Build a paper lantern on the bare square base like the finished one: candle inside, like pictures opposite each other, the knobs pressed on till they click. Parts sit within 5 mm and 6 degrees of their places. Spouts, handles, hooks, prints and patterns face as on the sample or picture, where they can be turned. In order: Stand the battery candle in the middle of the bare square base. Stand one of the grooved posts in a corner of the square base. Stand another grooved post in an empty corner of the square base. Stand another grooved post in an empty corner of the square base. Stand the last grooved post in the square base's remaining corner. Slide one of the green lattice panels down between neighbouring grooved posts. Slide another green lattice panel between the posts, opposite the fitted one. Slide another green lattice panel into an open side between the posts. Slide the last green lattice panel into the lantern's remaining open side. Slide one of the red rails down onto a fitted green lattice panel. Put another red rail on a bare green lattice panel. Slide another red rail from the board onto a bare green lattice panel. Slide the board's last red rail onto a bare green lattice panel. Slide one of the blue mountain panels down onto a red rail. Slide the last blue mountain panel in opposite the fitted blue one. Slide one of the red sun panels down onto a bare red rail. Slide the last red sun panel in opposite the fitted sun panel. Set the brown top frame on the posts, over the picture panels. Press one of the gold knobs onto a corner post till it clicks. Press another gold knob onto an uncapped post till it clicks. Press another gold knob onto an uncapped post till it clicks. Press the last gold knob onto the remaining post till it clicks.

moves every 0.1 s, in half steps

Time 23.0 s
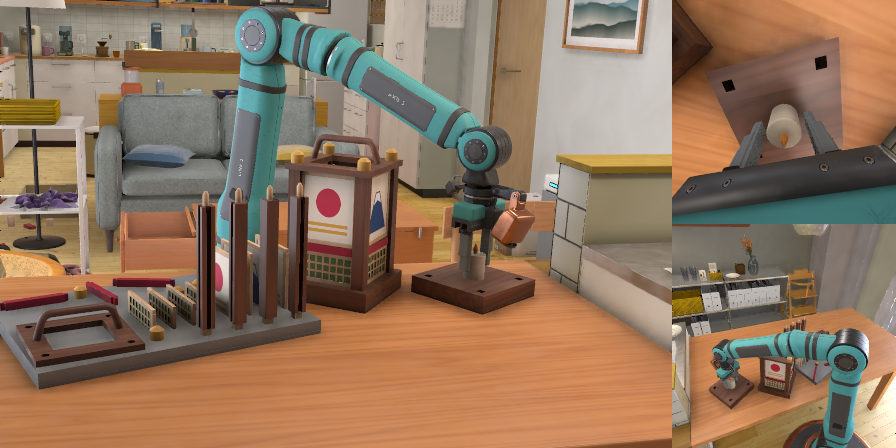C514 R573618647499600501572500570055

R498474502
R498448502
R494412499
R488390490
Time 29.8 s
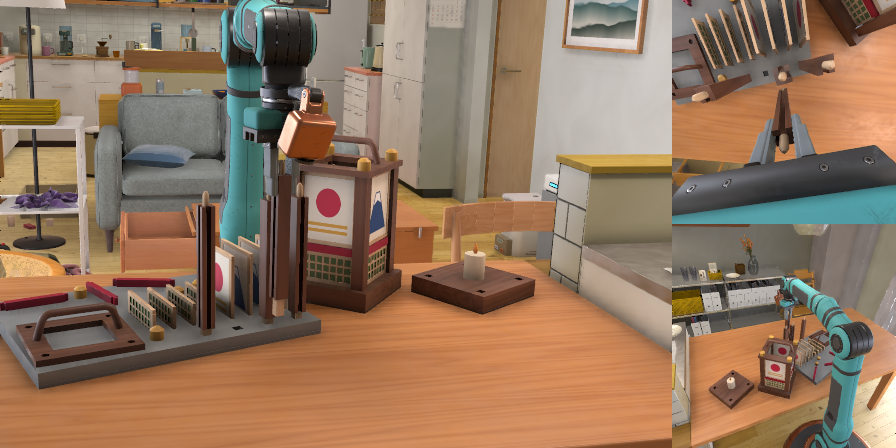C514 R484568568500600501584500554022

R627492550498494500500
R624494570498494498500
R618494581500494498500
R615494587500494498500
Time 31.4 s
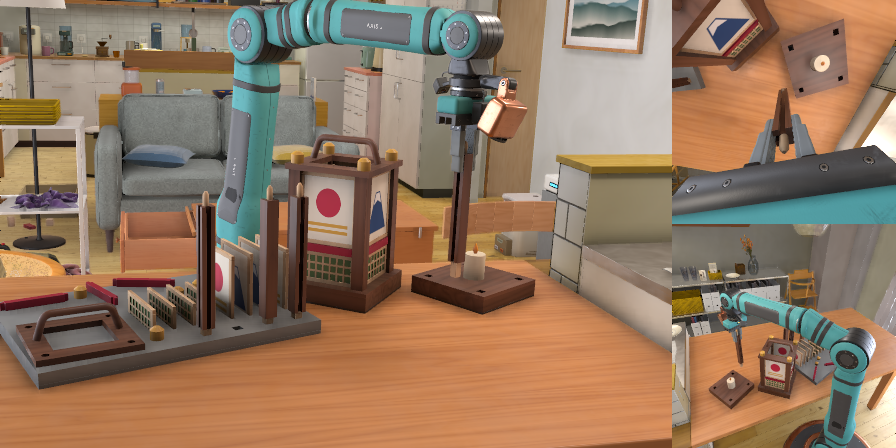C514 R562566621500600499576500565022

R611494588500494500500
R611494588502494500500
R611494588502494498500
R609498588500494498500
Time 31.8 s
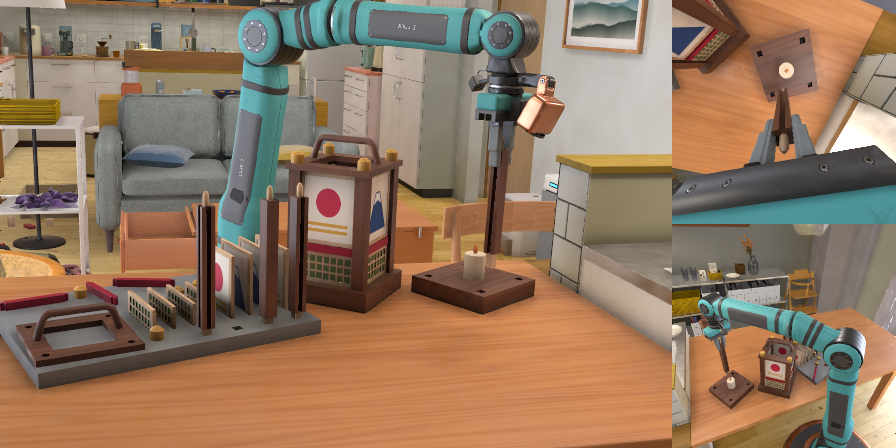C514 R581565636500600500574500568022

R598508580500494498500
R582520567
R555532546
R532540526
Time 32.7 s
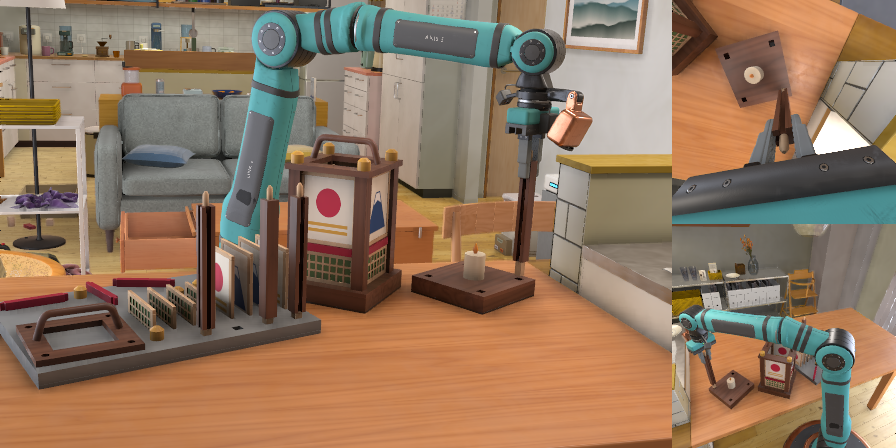C514 R595572647500600500572500569022

hold
hold
R494496499
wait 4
R498500500500498500500
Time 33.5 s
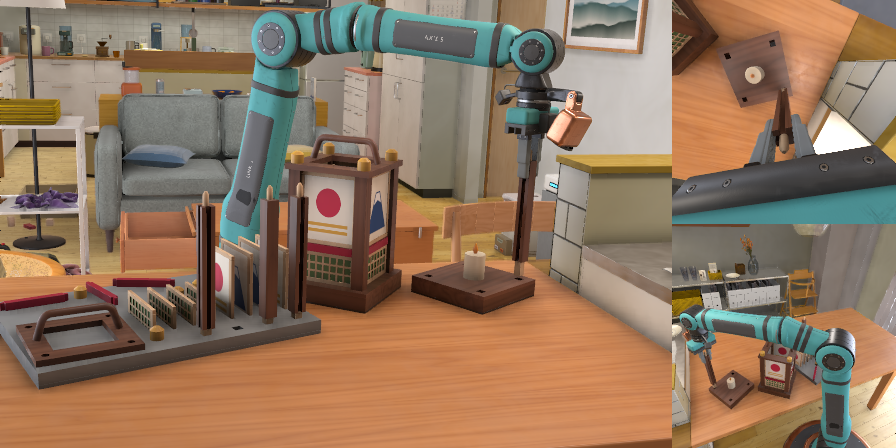C514 R595572647500600500572500569022

R498504500
R498508498
R498508500
R498510500
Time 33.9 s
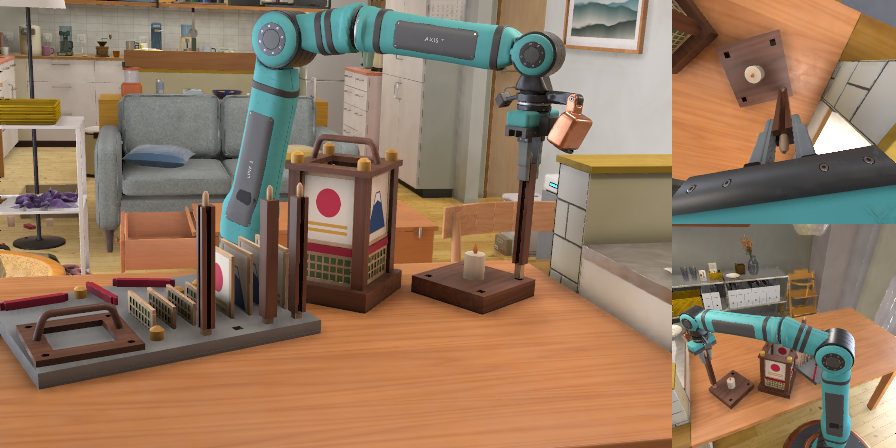C514 R595574646500600500572500570022

R498510502
R498510502
R498510502
R498514502
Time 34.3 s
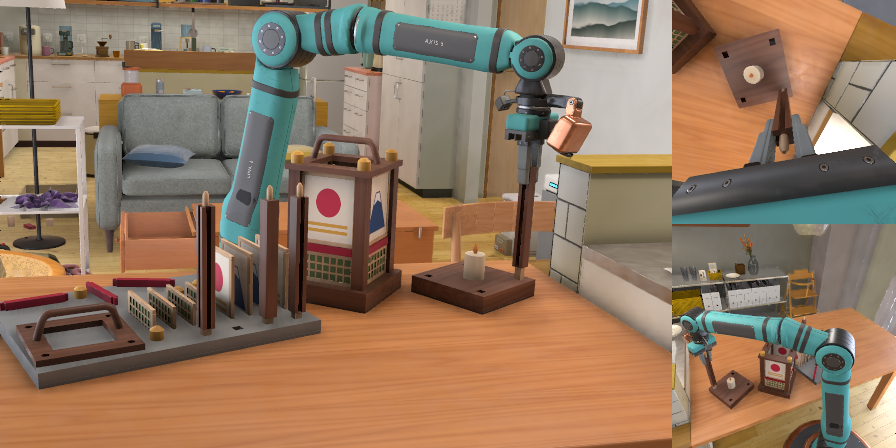C514 R595575646500600500572500570022

R498516500
R498516500
R498516500
R496516501
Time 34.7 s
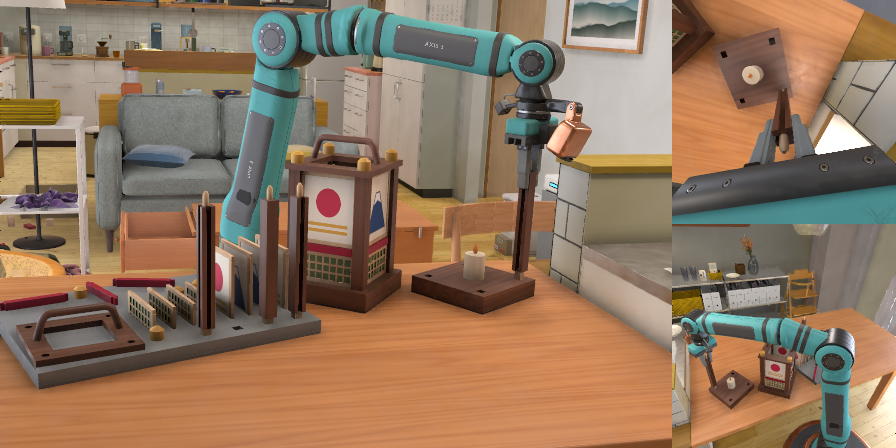C514 R595577646500600500572500570022

R496516501
R496516501
R498516500
R498516500
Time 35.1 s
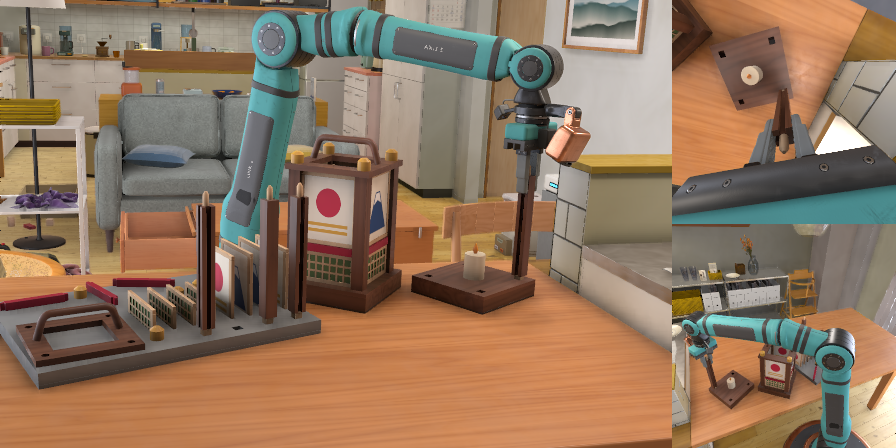C514 R595580646500600500572500570022

R498516500
R498516502
R498516502
R498512502
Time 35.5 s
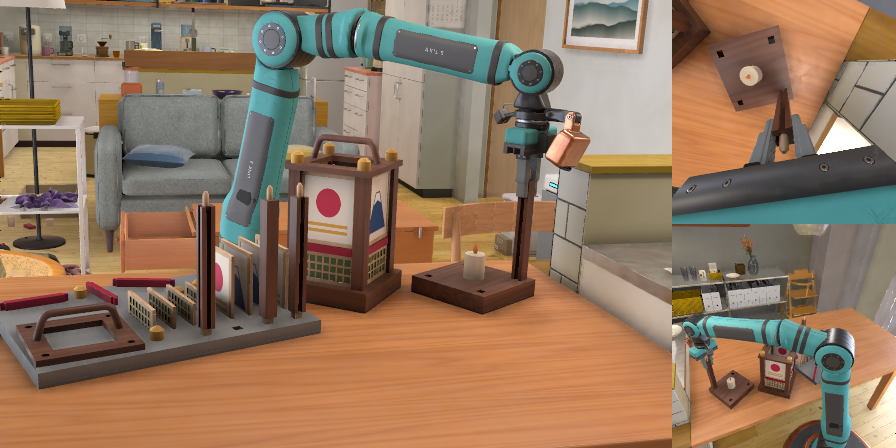C514 R595581646500600500572500570022

hold
R498512500
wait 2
R498506500
R498502502500500500514
R498500502
hold
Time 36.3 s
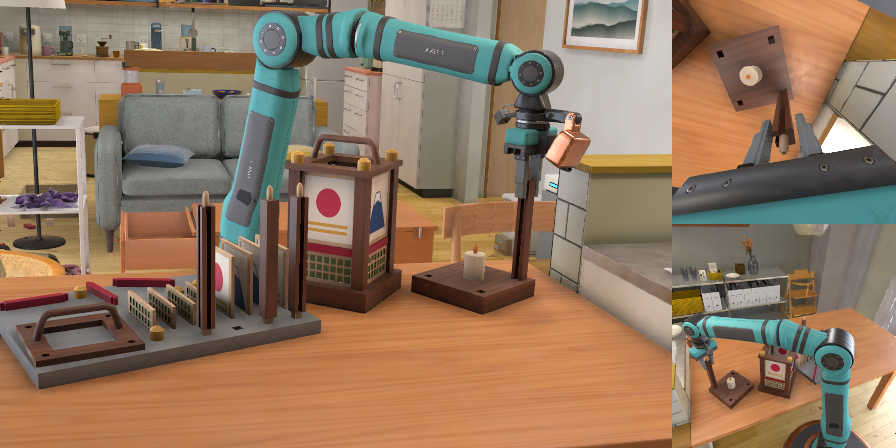C514 R595582646500600500572500570036

hold
hold
hold
hold
R498474500
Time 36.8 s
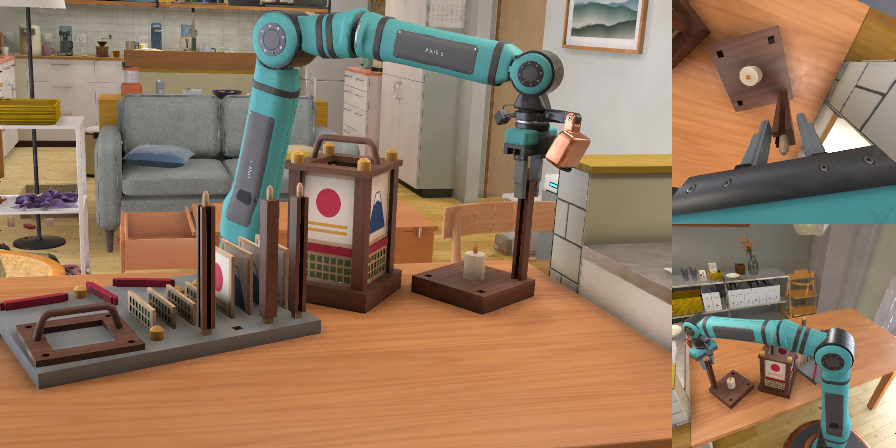C514 R595582646500600500572500570036

R496448499
R492412499
R483394493
R453404476
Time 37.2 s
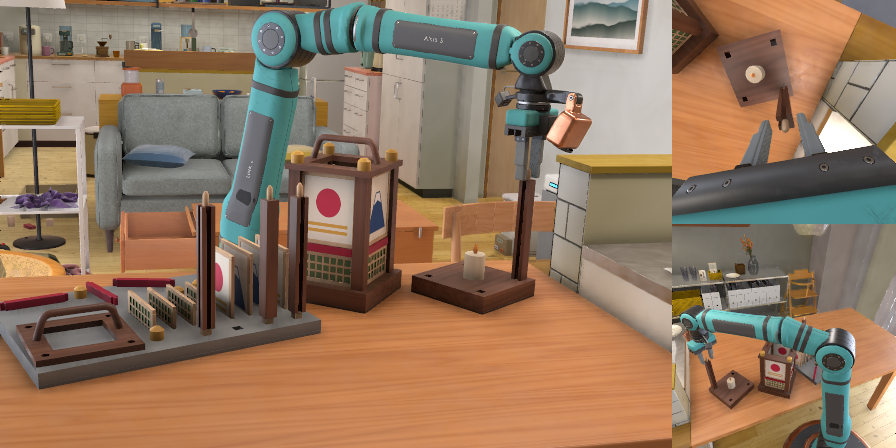C514 R594571646500600500572500570036

R420432456500502500500
R392462441500504500500
R379482435500506500500
R376490432500506500500
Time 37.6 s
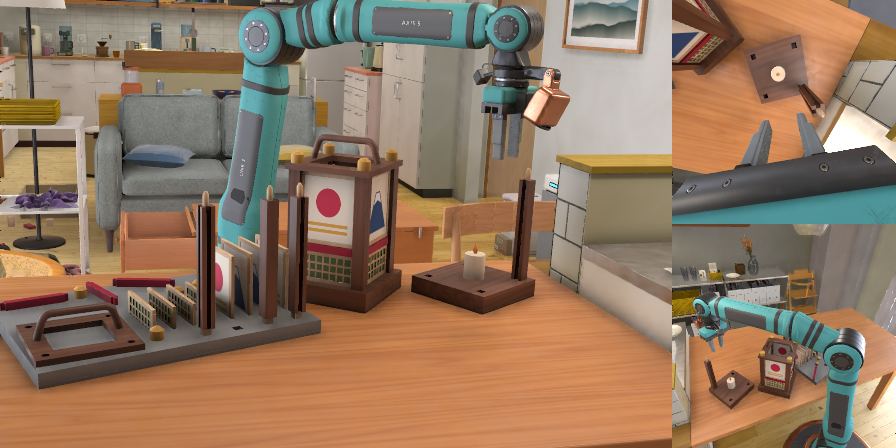C514 R579562638500600500573500569036

R374494432500506500500
R374494430
R374496430498506502500
R376494430
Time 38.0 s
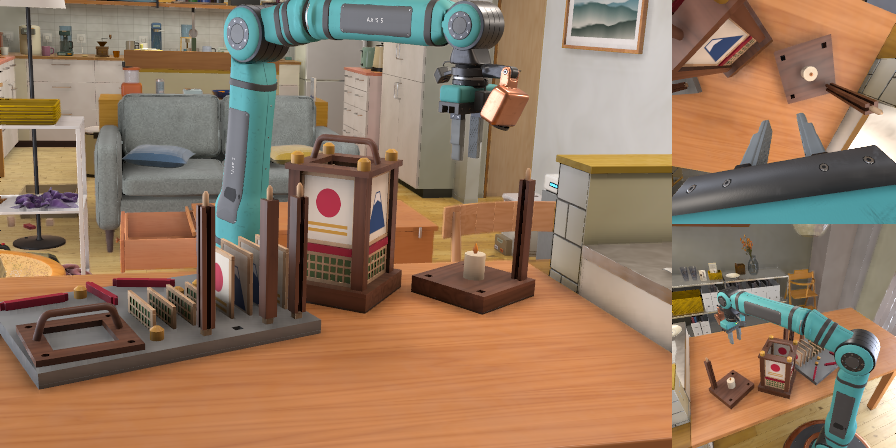C514 R559561626501600500575499566036

R374496432498506502500
R374494432
R374494432500506500500
R376496430
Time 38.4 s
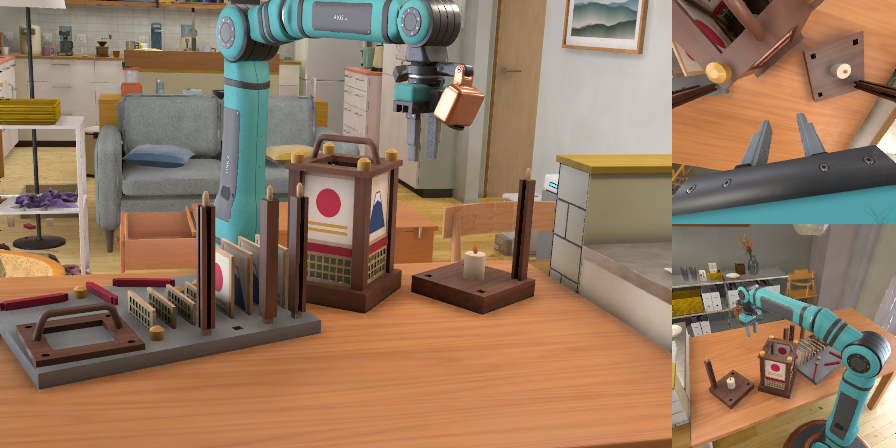C514 R538561615501600500577499564036

R376496430500506502500
R376496430
R374494430498506502500
R374494430
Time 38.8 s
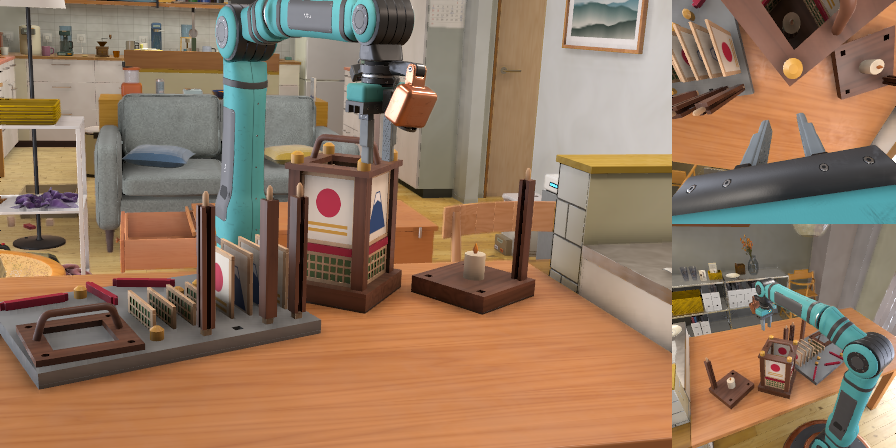C514 R517560603501600500579499562036

R374494430500506502500
R376496430500506502500
R376496430500506502500
R376496430
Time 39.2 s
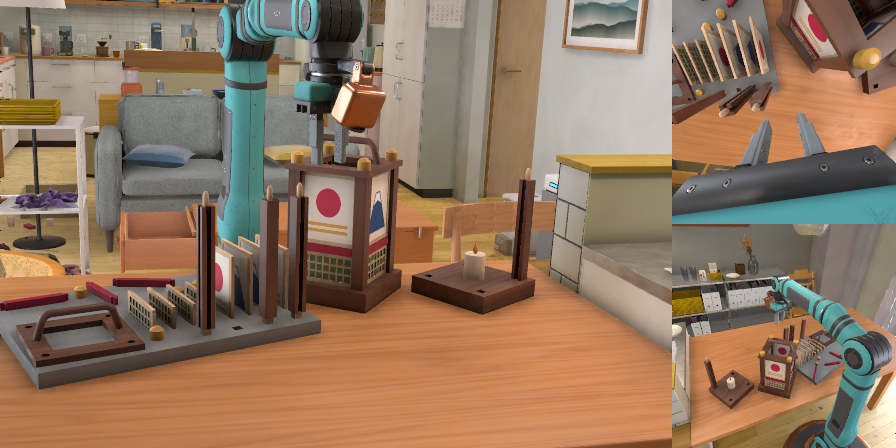C514 R497560591501600500581499559036

R376496430498504502500
R374496430500506502500
R376496432500506502500
R376496432500506502500
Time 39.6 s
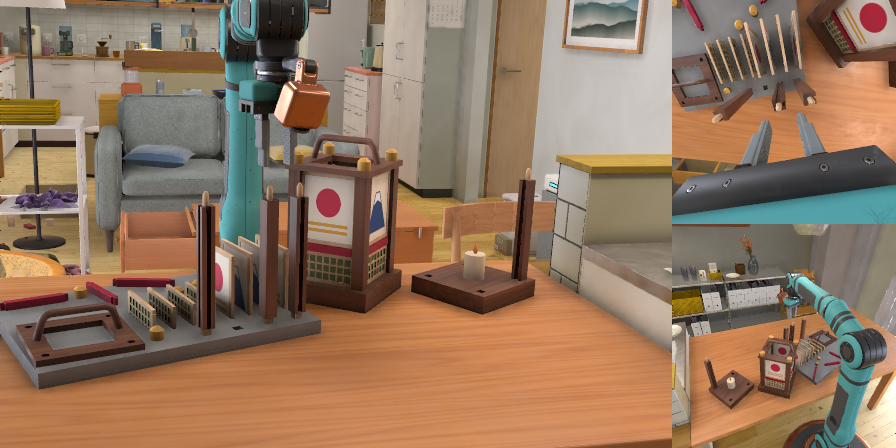C514 R476559579501600500583499556036

R378498432
R389508438498504502500
R406522447500504502500
R435534465
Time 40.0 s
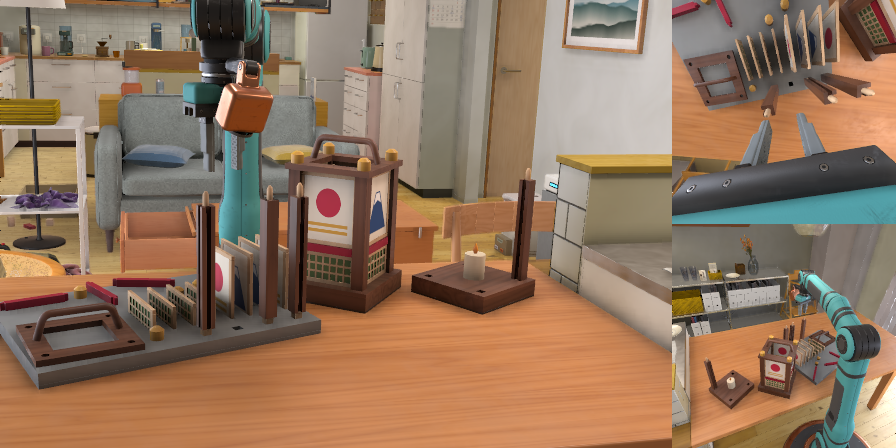C514 R457560569501600500584499554036

R463540479
R485530493
hold
hold
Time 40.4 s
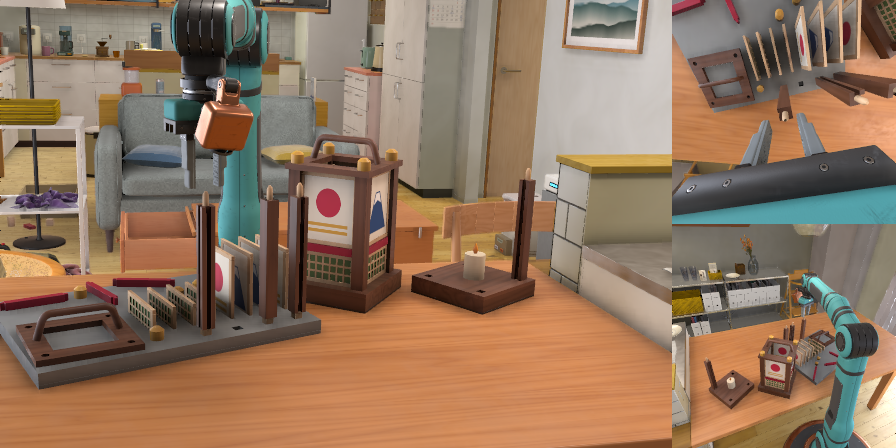C514 R452566566500600500584500554036

hold
R502498502
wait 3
R503498505
R505498505
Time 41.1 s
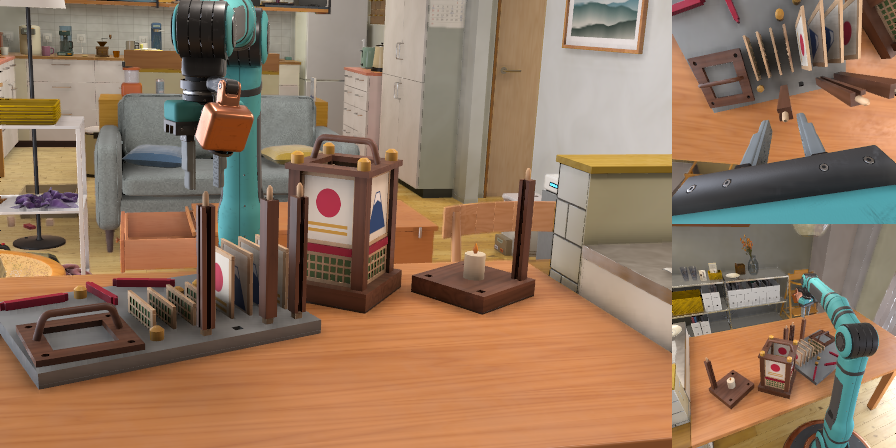C514 R452566566500600500584500554036

hold
hold
hold
R500514502498502500500
R500534502498504500500
